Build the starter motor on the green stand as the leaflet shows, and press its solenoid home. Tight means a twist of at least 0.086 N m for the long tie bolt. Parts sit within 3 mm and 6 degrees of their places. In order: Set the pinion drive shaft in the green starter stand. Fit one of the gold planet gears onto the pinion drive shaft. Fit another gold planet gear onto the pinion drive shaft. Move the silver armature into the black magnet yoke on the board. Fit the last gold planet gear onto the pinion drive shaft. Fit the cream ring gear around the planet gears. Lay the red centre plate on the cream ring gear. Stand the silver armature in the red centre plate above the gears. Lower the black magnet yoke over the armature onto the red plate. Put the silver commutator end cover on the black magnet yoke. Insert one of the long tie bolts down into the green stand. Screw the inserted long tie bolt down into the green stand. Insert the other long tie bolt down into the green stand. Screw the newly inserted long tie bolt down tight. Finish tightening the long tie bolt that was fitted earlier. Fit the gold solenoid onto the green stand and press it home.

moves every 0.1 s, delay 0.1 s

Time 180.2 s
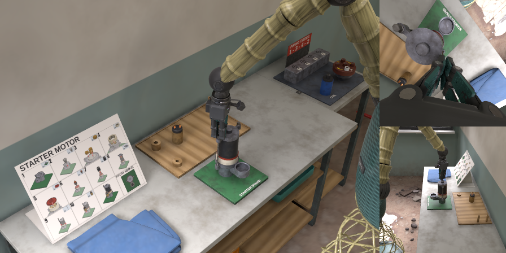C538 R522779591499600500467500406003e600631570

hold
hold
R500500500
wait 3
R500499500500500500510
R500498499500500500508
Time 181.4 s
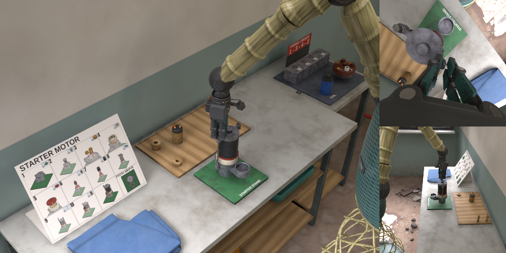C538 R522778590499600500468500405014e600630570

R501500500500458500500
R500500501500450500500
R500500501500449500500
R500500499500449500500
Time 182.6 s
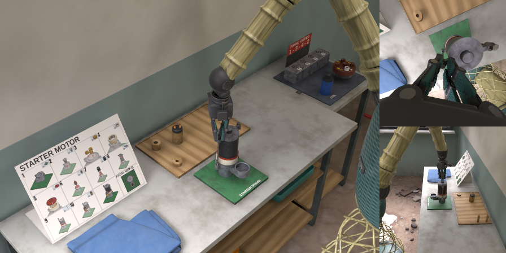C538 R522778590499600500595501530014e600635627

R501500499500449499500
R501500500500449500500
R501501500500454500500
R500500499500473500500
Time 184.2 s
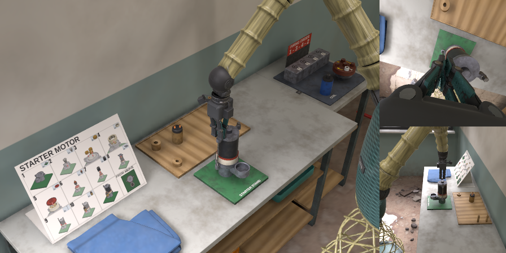C538 R522778591499600499582501557003e599637631

R501499498500552500500
R501499499500551500500
R500499499500552500500
R500499499500552499500
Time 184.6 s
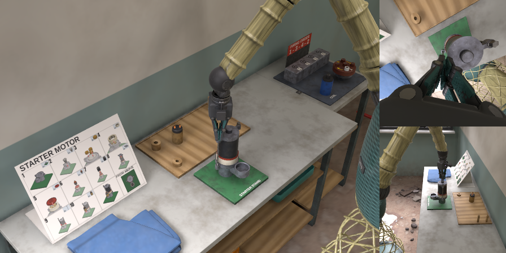C538 R522778591499600499599501483003e600631612

R500499498500551499500
R500499498501551500500
R500499499501551500500e500497448
R500498499501551500500
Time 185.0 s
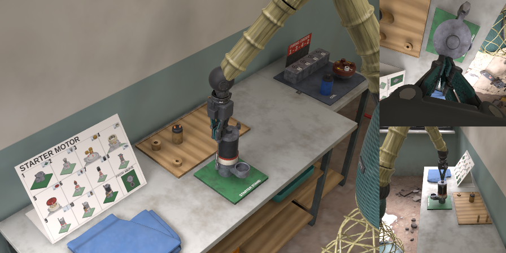C538 R522779591499600499558500419003e600629593

R500498499501551500500
R500498499500551500500
R500498499500546500500
R500498499501527500500
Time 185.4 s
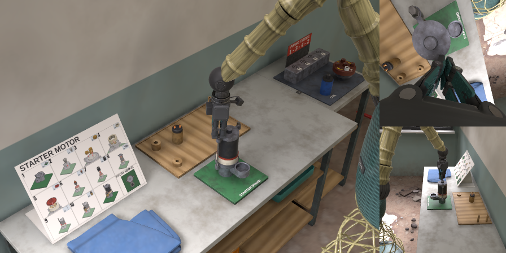C538 R522779591499600500485500401003e600630574

R500498499501509500500
R500498499500501500500
hold
R500498499500499500510
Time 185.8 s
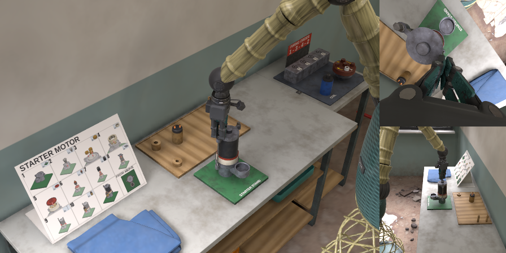C538 R522779591499600501469500405003e600631571

R500498499500499500508
hold
hold
hold
hold
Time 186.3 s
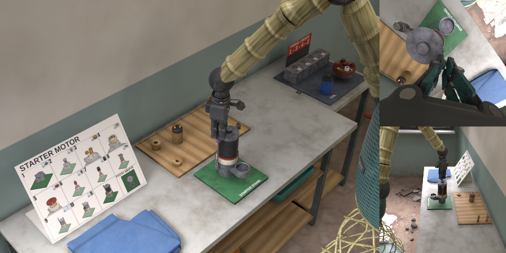C538 R522778590499600501470500405014e600630571

R500500500500495500500
R500500500500476500500
R501500500500457500500
R501500501500450500500
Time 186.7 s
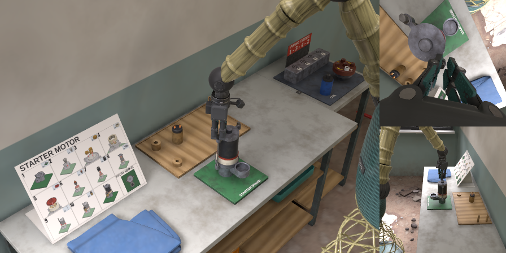C538 R522778590499600500504501400014e600629580

R500500500500449499500
R500500499500449499500e500500542
R500500499500449500500
R501500500500449500500
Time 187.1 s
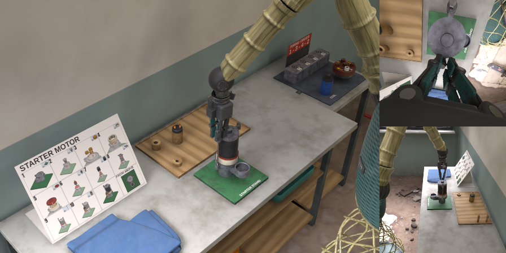C538 R522778590499600500574501432014e600629599

R501501500500449500500
R500501500500449500500
R500500500500449500500
R500499499500449500500
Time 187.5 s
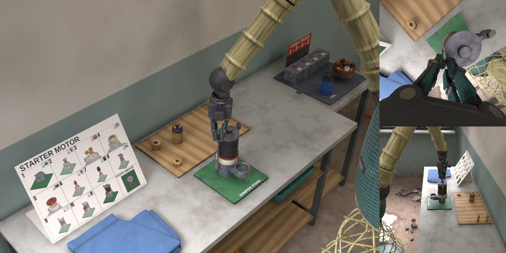C538 R522778590499600500600501505014e600633619

R500500500500449500500
R500501500500449500500e498518542
R500500499500449499500
R501500499500449499500
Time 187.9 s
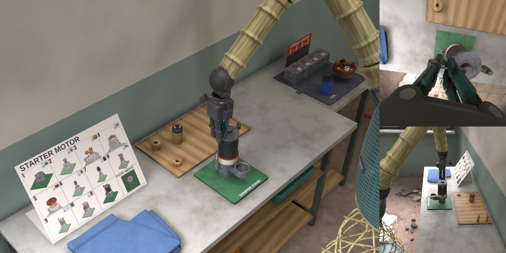C538 R522778590500600500567500574014e599641638

R500500500499454500500
R500500500499473500500
R500500500500492500500
hold
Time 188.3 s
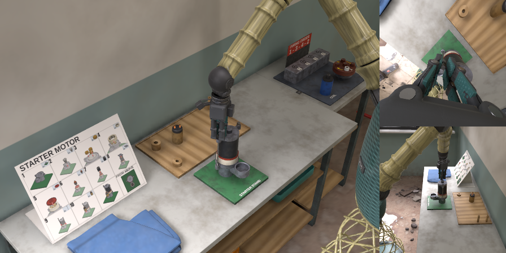C538 R522778591500600499530501596014e598647648

R501499498500500500486
hold
hold
R501500498
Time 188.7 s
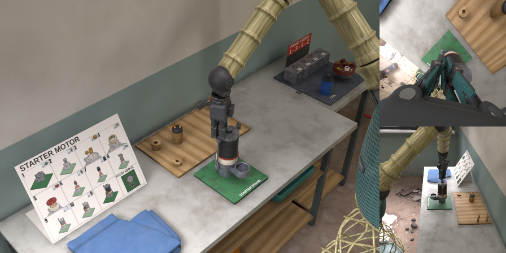C538 R522778591500600500529501596003e598647648

R501500498500505500500
R501500498500524500500
R501500498500543500500
R501500498500550500500
